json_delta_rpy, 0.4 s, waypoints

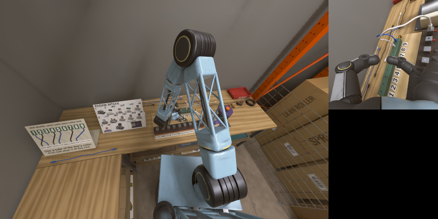R 606 116 248, 76 -47 -44, -64 -43 -63, 17, tips 0 -21 158, 30 125 157, 0 19 161, -30 118 162. Base. Head 3 53. Camera 14 207 1003, 60 3 -80, 5 -100 0

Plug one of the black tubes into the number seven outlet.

{"arm": {"position": {"x": 64.4, "y": 73.3, "z": 23.9}, "rotation": {"roll": 30.9, "pitch": 1.9, "yaw": -9.3}, "thumb": {"thumb_x": 0.0, "thumb_y": -0.1, "thumb_z": 0.1}, "index": {"index_x": 0.0, "index_y": -0.1, "index_z": 0.3}, "middle": {"middle_x": 0.0, "middle_y": 0.1, "middle_z": -0.1}, "ring": {"ring_x": 0.0, "ring_y": 6.0, "ring_z": -6.0}}}
